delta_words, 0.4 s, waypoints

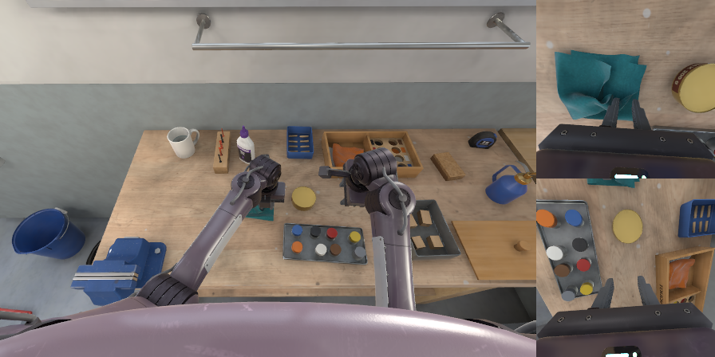R 218 598 349, 1 97 26, 5 -26 96, 42. L -6 712 370, 1 100 4, 100 -1 -7, 22. Base. Head 0 56. Camera 739, 0 83 56, 100 0 0

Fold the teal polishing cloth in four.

R right 0 L right 22 down 1 near 24 tipaway 0 B500500500
